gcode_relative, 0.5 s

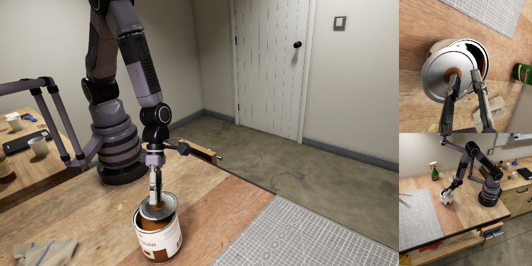R 217 -348 1023, -9 -49 -87, -15 -85 50, 18. Camera 373 -790 1418, -6 88 -46, 99 1 -11

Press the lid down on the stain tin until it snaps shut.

G91 G1 X0.0 Y0.0 Z0.0 A0.0 B0.0 C0.0 S0.0
